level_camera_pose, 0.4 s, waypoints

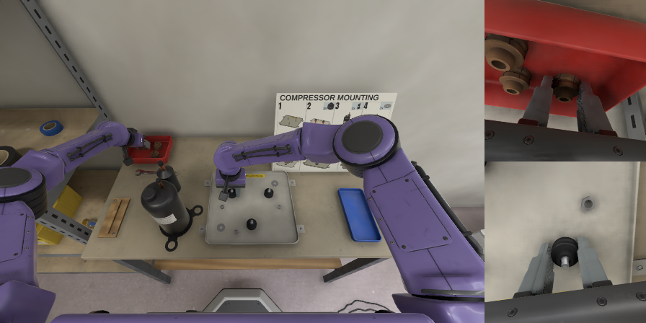R -37 648 362, 0 100 0, -100 0 -1, 33. L -430 643 591, 0 85 53, -100 0 -1, 33. Base. Head 0 52. Camera 665, 0 79 62, 100 0 0
R491662340500600500400500499033 L392661398500585553400500499033 B500500500 E500500

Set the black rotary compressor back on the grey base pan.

R491661341500600500400500499045 L393659398500585553400500499045 E501499
